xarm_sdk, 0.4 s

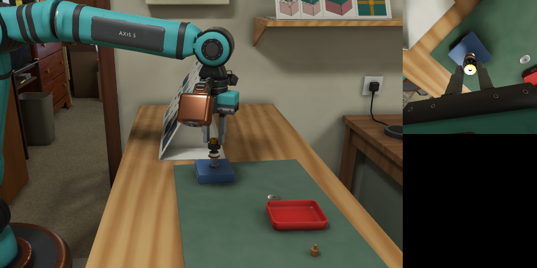R 784 5 113, 0 0 -100, 98 -18 0, 28. Base. Camera 901 -863 450, -16 92 -35, 99 17 0
arm.set_servo_cartesian([784.2, 4.9, 113.0, 179.9, -0.2, 79.6])
arm.set_gripper_position(215)
base.move(0.0, 0.0, 0.0)

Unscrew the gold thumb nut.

arm.set_servo_cartesian([783.9, 5.2, 112.7, 179.8, -0.2, 25.6])
base.move(-0.2, 0.0, 0.0)
